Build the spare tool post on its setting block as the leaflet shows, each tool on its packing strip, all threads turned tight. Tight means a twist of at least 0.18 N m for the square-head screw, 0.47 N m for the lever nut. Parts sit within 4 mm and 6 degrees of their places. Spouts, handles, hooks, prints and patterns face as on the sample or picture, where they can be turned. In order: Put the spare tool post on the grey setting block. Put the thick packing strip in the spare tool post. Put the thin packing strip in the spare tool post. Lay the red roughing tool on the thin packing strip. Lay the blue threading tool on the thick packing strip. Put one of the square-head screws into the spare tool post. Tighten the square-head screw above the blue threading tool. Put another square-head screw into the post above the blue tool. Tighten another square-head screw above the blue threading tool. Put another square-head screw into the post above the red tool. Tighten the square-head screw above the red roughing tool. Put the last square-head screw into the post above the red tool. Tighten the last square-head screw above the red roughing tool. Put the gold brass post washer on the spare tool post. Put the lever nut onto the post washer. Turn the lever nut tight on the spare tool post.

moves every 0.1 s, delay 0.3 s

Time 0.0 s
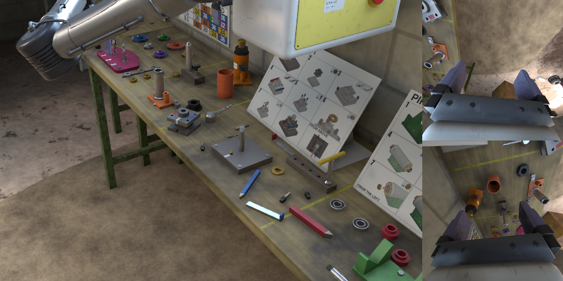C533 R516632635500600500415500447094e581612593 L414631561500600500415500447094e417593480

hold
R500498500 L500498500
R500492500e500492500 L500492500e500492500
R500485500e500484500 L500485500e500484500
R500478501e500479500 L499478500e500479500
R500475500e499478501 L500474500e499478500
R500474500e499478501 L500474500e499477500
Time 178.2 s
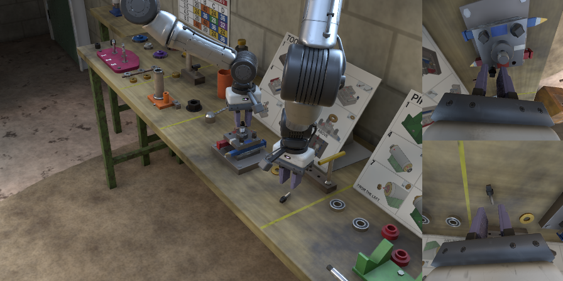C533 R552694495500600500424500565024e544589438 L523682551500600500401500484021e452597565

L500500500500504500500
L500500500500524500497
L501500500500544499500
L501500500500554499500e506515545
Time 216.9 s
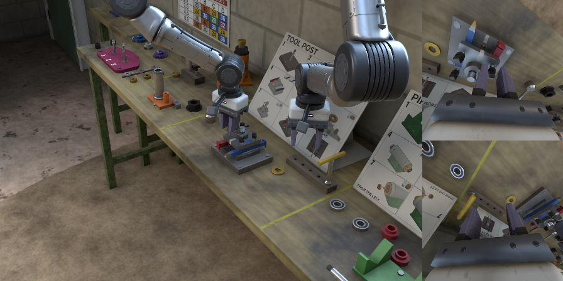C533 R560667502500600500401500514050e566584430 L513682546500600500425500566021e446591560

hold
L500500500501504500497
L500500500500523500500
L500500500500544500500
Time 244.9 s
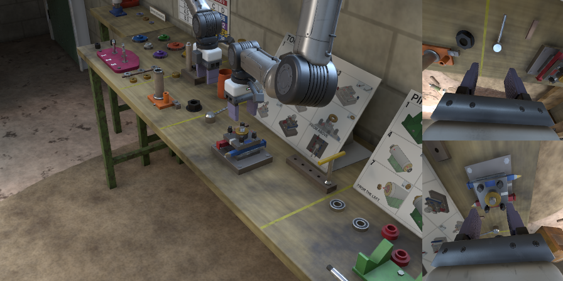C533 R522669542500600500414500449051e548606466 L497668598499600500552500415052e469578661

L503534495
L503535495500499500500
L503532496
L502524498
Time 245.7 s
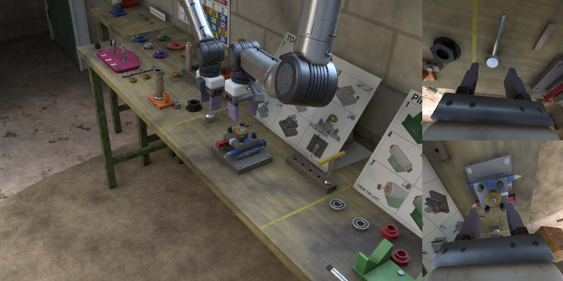C533 R522669542500600500414500449051e548606466 L499690595499600500553500415052e475590652

hold
L500504500
L500509501
L500515501500501500500
L500519500
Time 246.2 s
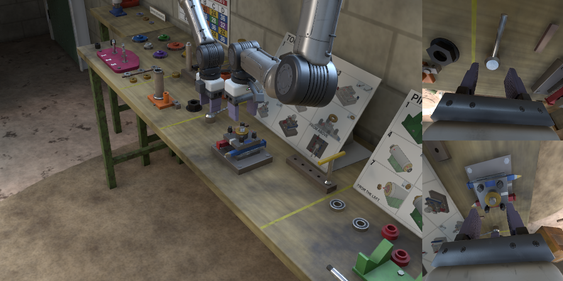C533 R522669542500600500414500449051e548606466 L498692595499600500553500415052e475591651

L500519500
L500516500
L500511500
L500506500
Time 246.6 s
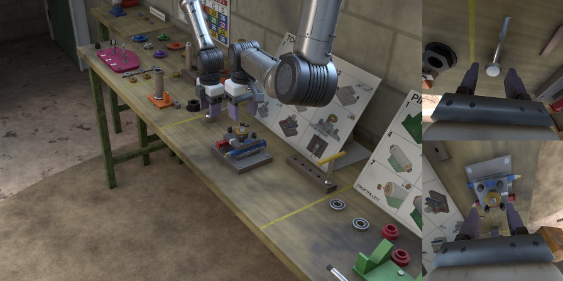C533 R522669542500600500414500449051e548606466 L498698595499600500552500415052e477593648

hold
hold
L500500500500500500460
L499500500500500500460
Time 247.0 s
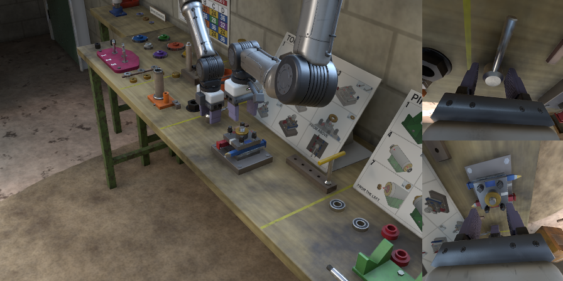C533 R522669542500600500414500449051e548606466 L498703595499600500552500415052e478595645

L500500500500500500460
L500500500
hold
L500500500500500500460
L500500500500500500464
hold
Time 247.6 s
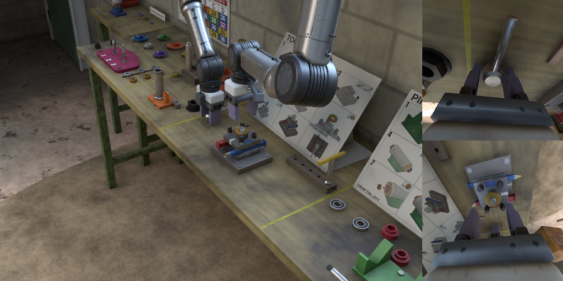C533 R522669542500600500414500449051e548606466 L498703595499600500552500415040e478595645

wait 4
R502498496 L500497500
R505496490 L500493500
R510493481 L500487500500497500500
R515492473 L500484499500494500500
R519492465 L500483499500489500500
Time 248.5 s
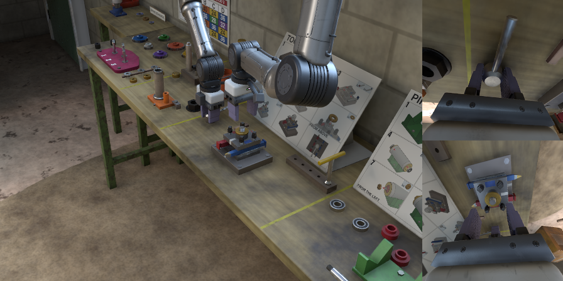C533 R522669541500600500414500449051e548605466 L498703595499600500552500415036e478595645

R521494459 L502484497500485499500
R522496457 L502486497500483500500
R523497457 L502487496500483500500
R523497457e529475466 L503488495500482500500
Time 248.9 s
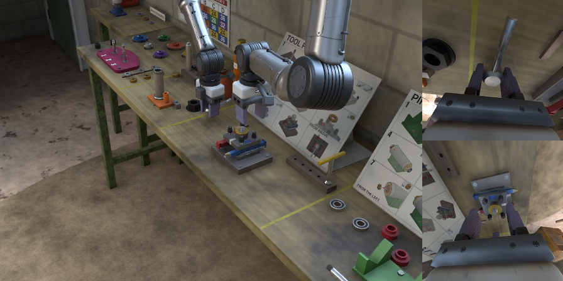C533 R528666530500600500414500449051e553601455 L498697595499600500560500420036e475593648

R523498457e530473469 L503489494501482500500
R523499457 L503490492500482500500
R522499458 L503490491500482500500
R521499461 L504491491500482500500
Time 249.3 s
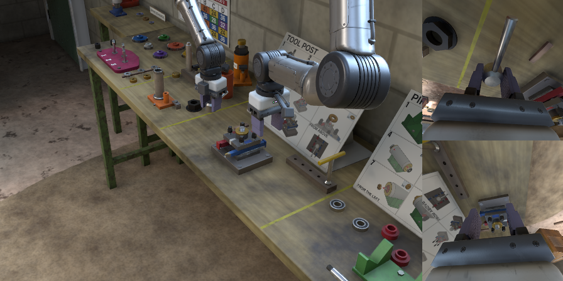C533 R538664511500600500414500449051e564592439 L499691593500600500578500438036e470591648

R518499466 L505491490500482500500
R513500476 L505492490500482500500
R507500486 L504492490500482500500
R503500494 L504493491500482500500e496504492
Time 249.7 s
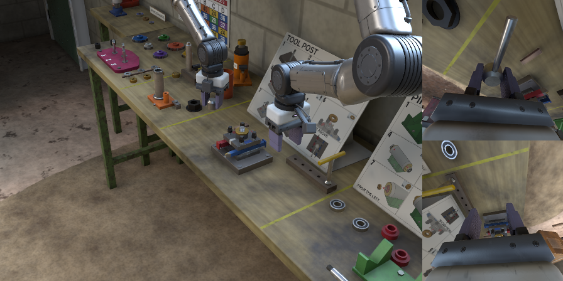C533 R547664493500600500414500449051e576579427 L501687589500600500592500461036e466592645

R501500498 L505493490500482500500
L505494489501482500500
L505494488500482500500
L505495488500482500500
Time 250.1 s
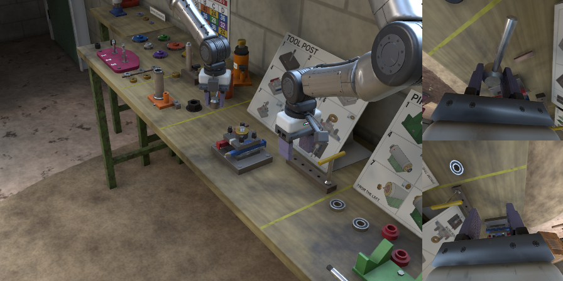C533 R551663486500600500414500449051e580573424 L503684585500600499599500488036e464593642

L505495490500482500500
L505495489500482500500
L506495488500482499500
L506495488501482499500
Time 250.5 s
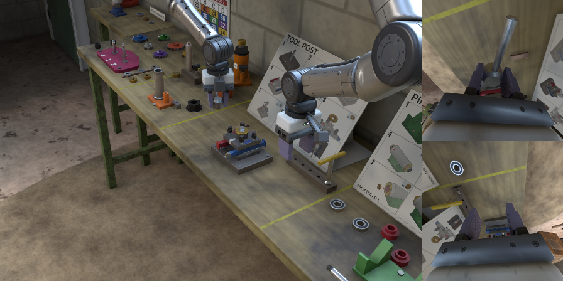C533 R551663486500600500414500449051e580573424 L505681580500600500598500518036e460595635

L505496488500482500500
L505496488500482500500
L505496489500482500500
L505496488500482500500
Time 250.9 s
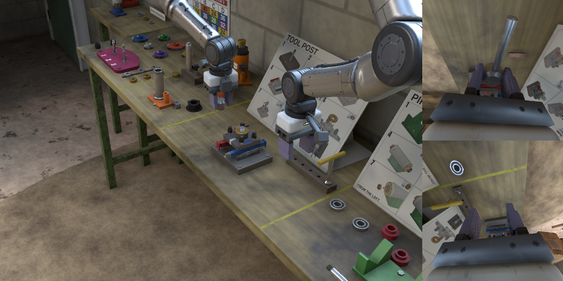C533 R551664486500600500414500449051e580573424 L507679575501600500591499541036e458597630

L506497488500482500500
L506497488500482500500
L505497488500482500500
L505497488500482500500
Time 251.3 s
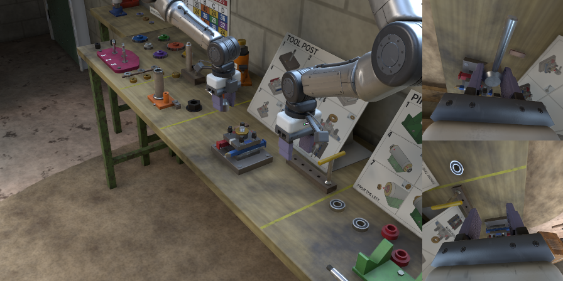C533 R551664486500600500414500449051e580573424 L509678570501600500577500564036e456599623

L505497488500482500500
L506497488500482500500e499503483
L506498488500483500500
L506498488500483500500
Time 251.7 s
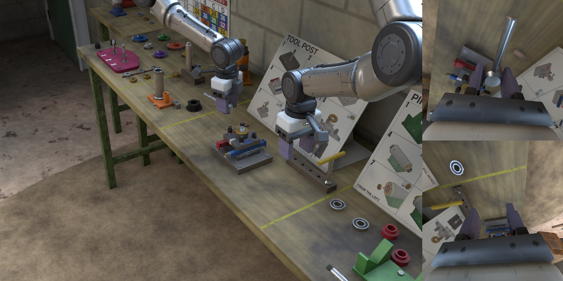C533 R551664486500600500414500449051e580573424 L512677565501600500556500583036e454600614

L505498487500482500500
L505498488500482500500
L505498489500482500500
L505498488500482500500
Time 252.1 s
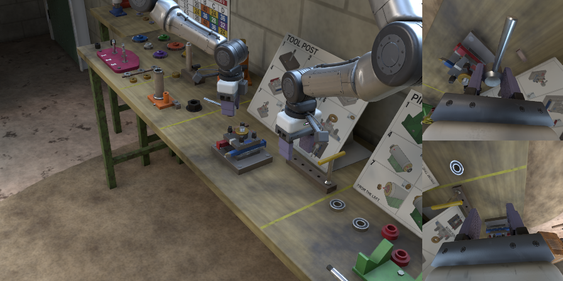C533 R551664486500600500414500449051e580573424 L514676560501600500533500595036e453601606

L505498487500482500500
L506498488500482500500
L506498488500482500500
L505498488500482500500
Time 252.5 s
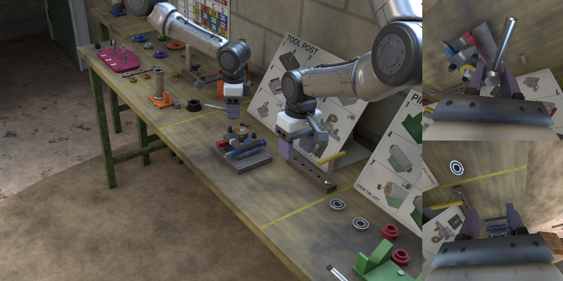C533 R551664486500600500414500449051e580573424 L516676554501600500506500600036e452601596

L505498488500482500500
L505499488500482500500
L506499488500482500500
L505499488500483500500
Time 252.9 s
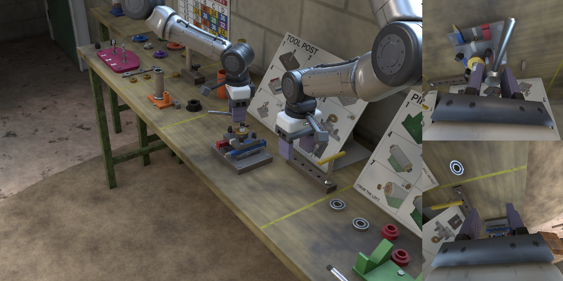C533 R551664486500600500414500449051e580573424 L519675549501600500479500598036e451601586

L505499490500486500500e502498484
L503499493500490500500e502499490
L502499496500493500500
L501499498
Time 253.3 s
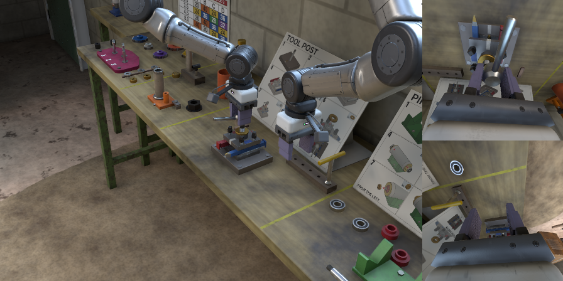C533 R551664486500600500414500449051e580573424 L521675544500600500454500589036e451599576

hold
hold
hold
L500501500
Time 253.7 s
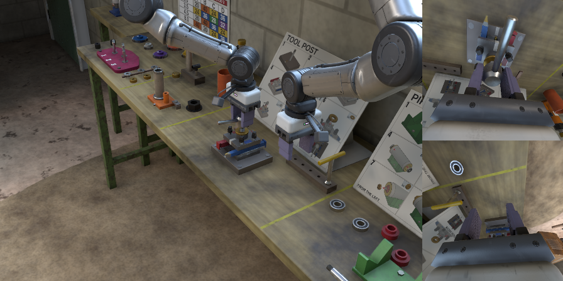C533 R551663486500600500414500449051e580573424 L522675542500600500444500583036e452599572

L500503500
L500504500500499500500
L500505500
L500505500
L501504501
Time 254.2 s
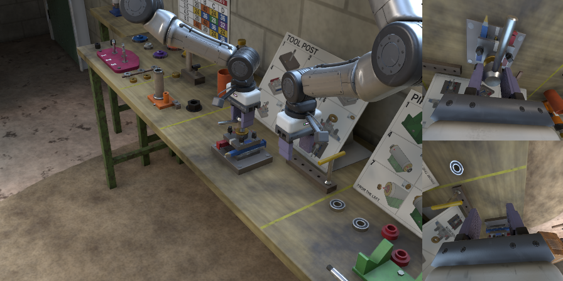C533 R551664486500600500414500449051e580573424 L522676542500600500444500583036e452599573

hold
hold
hold
L500500501
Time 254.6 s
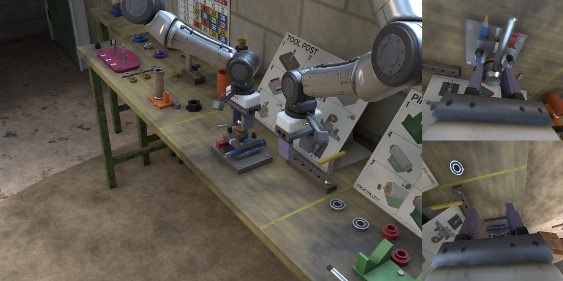C533 R551663486500600500414500449051e580573424 L522678542500600500443500582036e453600572

hold
L500501501
L500501501500504500500
L500501500500523500500
L501501500500544500500
L501501500500554500500e517514541
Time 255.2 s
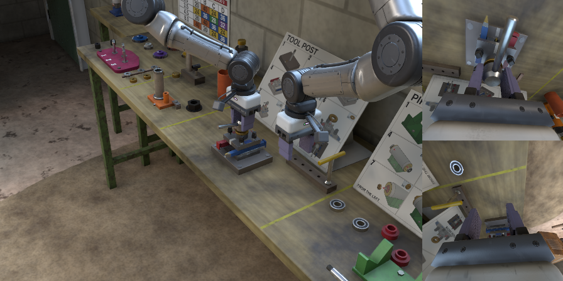C533 R551663486500600500414500449051e580573424 L522678542500600500445500584036e453600573

L501501500500556500500
L501501500500556500500
L501501500500557500500
L500501500500557500500
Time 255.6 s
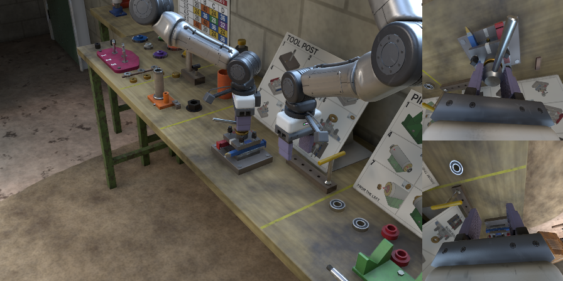C533 R551663486500600500414500449051e580573424 L522678542500600500503500600036e458604583

L500501499500557500500
L500501499500557500500e533507530
L500501499500553500500
L500501500500533500500
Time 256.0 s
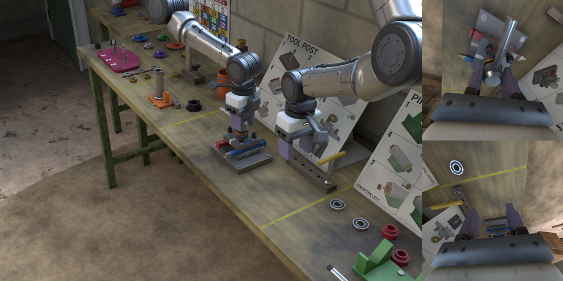C533 R551664486500600500414500449051e580573424 L522678542500600500576500565036e467608598

L500501500500513500500
hold
hold
L500501500500500500513
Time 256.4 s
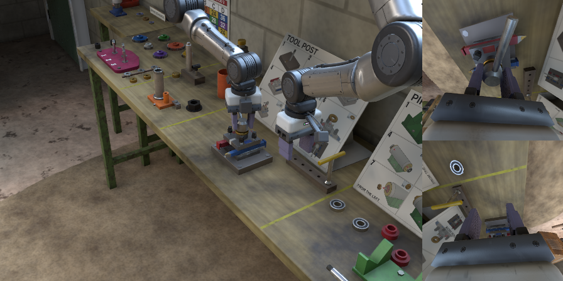C533 R551663486500600500414500449051e580573424 L522678542500600500599500511036e479610608

hold
hold
hold
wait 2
L500499500500500500460
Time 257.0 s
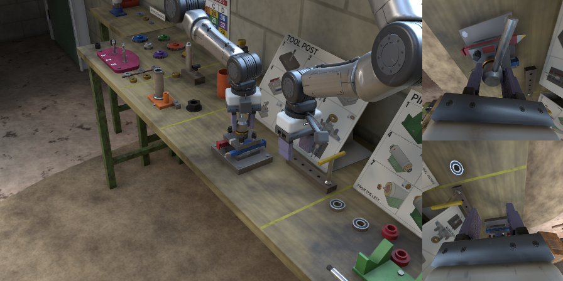C533 R551664486500600500414500449051e580573424 L522678542500600500600500509044e479610608

L500491500500500500460
L498483500500500500460
L491481502
L483485505500500500462
L475492507
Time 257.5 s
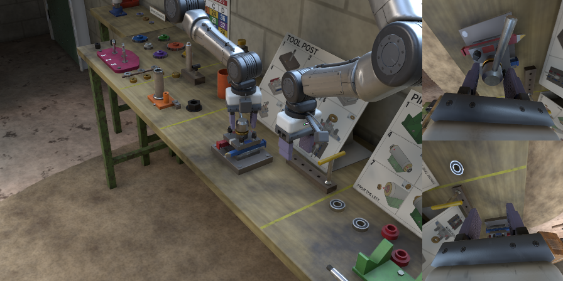C533 R551663486500600500414500449051e580573424 L522677542500600500600500509048e479610608

L474499509
L480507511
L489512514
L504512519
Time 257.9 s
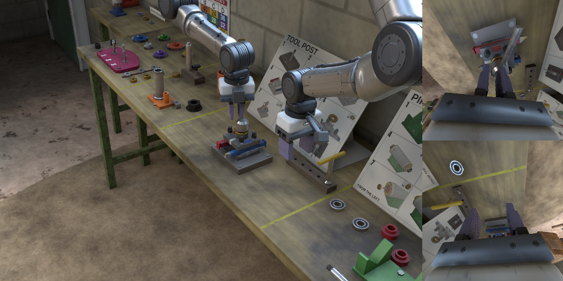C533 R551664486500600500414500449051e580573424 L516671544500600500600500509012e474608612

L517509523
L531504520
L540501512
L543500497
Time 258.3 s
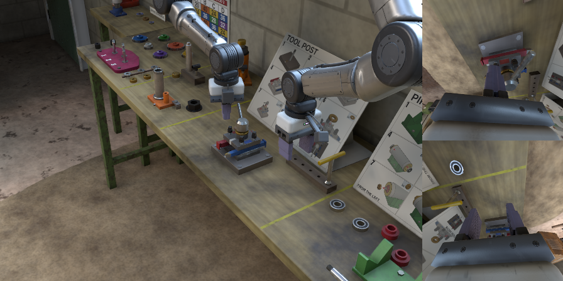C533 R551663486500600500414500449051e580573424 L511675550500600500600500510000e470606617

L541500485
L532500471
L521500462e524508468
L505500457
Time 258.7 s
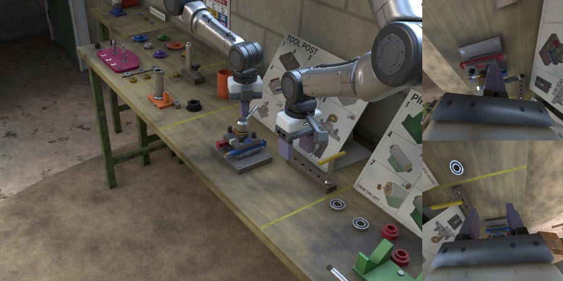C533 R551664486500600500414500449051e580573424 L526676555500600500600500509000e479608618

L492500458
L476500463
L465500472
L458500488
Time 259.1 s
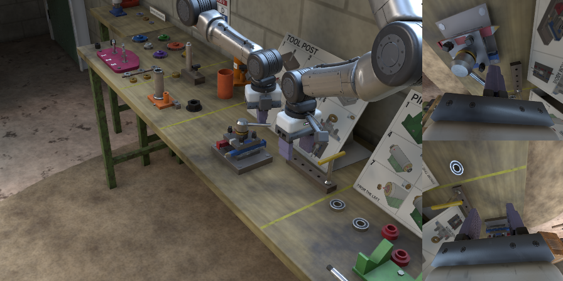C533 R551663486500600500414500449051e580573424 L536676540500600500600500509000e489611605

L457500502
L460500517
L467501529
L480501539
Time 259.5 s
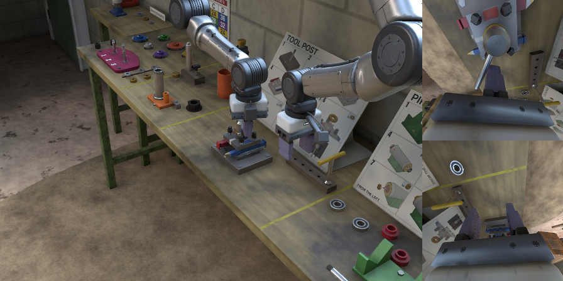C533 R551663486500600500414500449051e580573424 L520676529500600500600500509000e479611599

L494501544
L511501542e503493535
L524500537e513496529
L535500526
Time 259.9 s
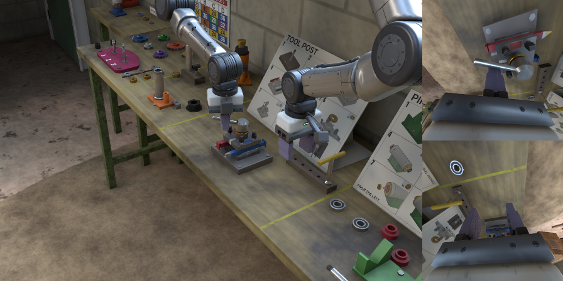C533 R551663486500600500414500449051e580573424 L509676539500600500600500509000e471608609

L541500513
L543501496
L541500483
L531500470
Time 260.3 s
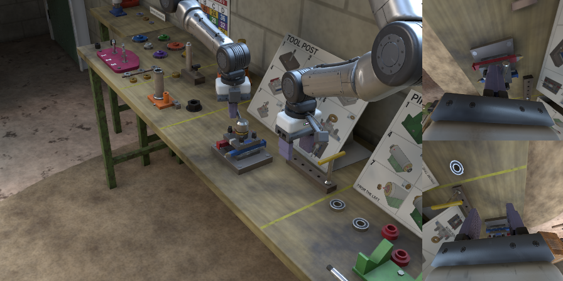C533 R551664486500600500414500449051e580573424 L517676555500600500600500509000e475606621

L520500461
L505500457
L491500457
L475500465
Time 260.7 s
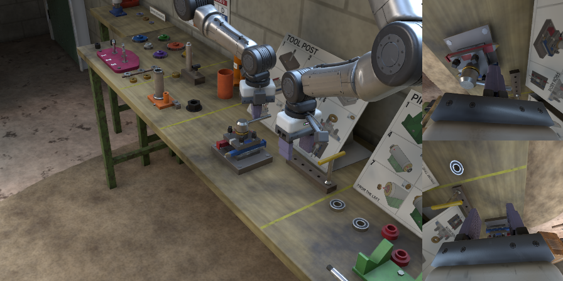C533 R551664486500600500414500449051e580573424 L534676549500600500600500509000e487610613

L465500474
L458500488
L456500502
L460500518e474494524
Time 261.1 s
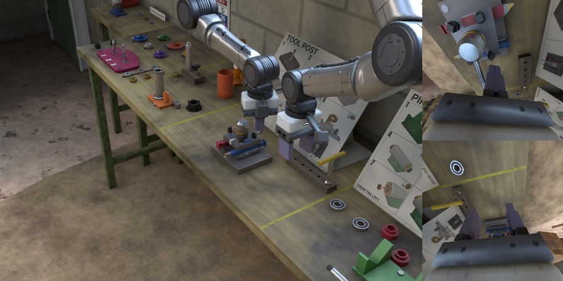C533 R551663486500600500414500449051e580573424 L531676532500600500600500509000e488612599

L468501530e478493533
L482501539
L494501543
L511501542
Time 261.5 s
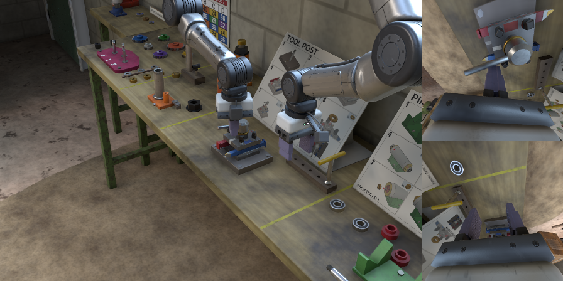C533 R551663486500600500414500449051e580573424 L513676531500600500600500509000e477610602

L524501537
L535500525
L542500512
L544500496
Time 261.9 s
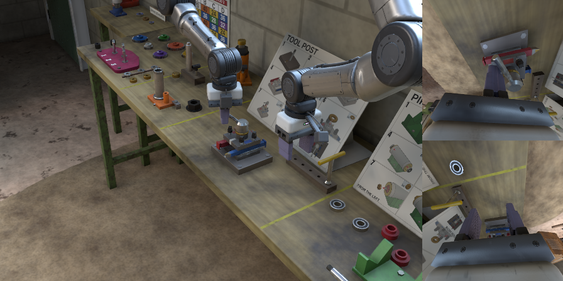C533 R551664486500600500414500449051e580573424 L512677551500600500600500509000e474606620

L541500483
L530500469
L519500461
L504500457e513506466
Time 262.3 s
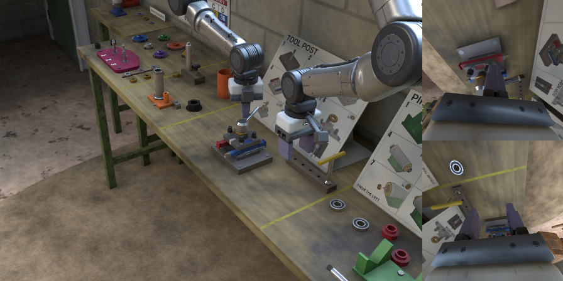C533 R551664486500600500414500449051e580573424 L527677555500600500600500509000e483608619

L491500458e505504469
L480500466
L474500475
L473500486
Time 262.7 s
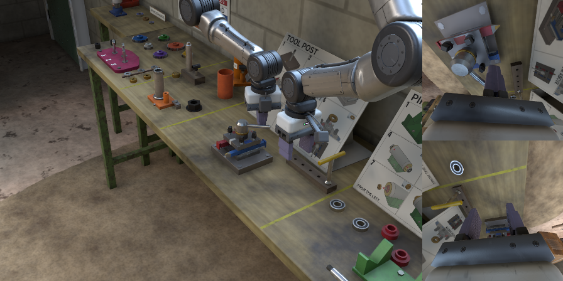C533 R551663486500600500414500449051e580573424 L535677537500600500600500509000e492612602

L476500493
L480500498
L483500500
L487500501500504500500
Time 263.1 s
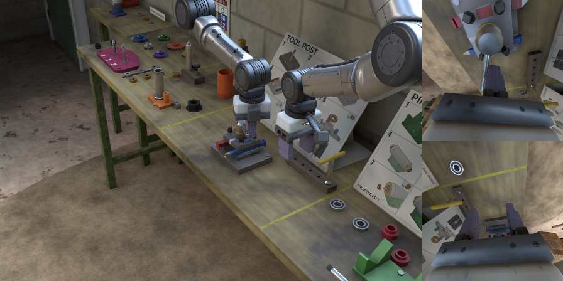C533 R551663486500600500414500449051e580573424 L526677528500600500600500509000e487612598

L490500502500508500500
L493501503500511500500
L493501503500513501500
L494500503500513501500
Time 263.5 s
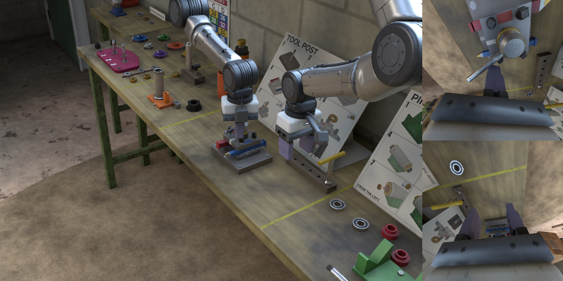C533 R551664486500600500414500449051e580573424 L518677528500600500600500507000e483611599

L494500503500513500500
L494500504500513500500
L494500505500513500500
L494500505500512500500
